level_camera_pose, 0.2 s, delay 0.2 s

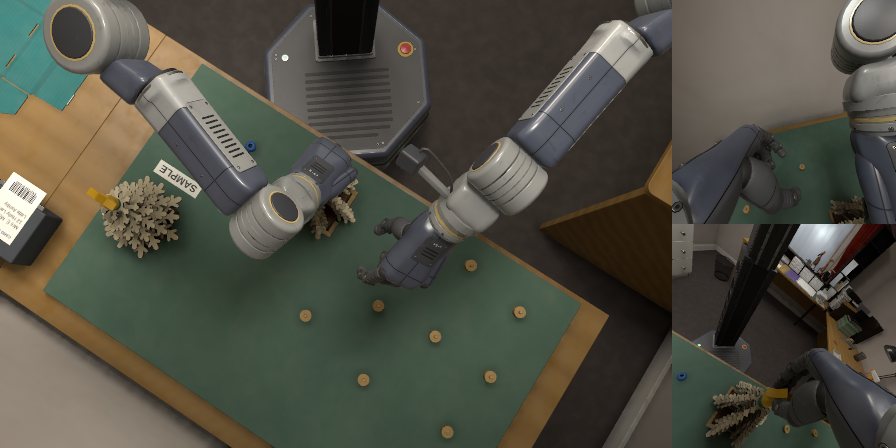R -28 910 187, 0 100 0, 58 0 81, 11, tips 15 32 125, 24 57 126, 7 59 127, -10 40 66, -21 39 60. L 50 846 65, -41 90 13, 40 4 92, 30, tips 15 -16 125, 15 -78 126, 6 -44 74, -10 -40 66, -21 -39 60. Base. Camera 1173, 0 99 12, 100 0 0
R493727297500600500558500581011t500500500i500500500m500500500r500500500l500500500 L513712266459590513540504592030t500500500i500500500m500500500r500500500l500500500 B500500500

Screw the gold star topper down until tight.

R493728297500600499599500513000t503522492i498489495m499487493r500500497l501500497 L512712266459590513540504592030l501500500
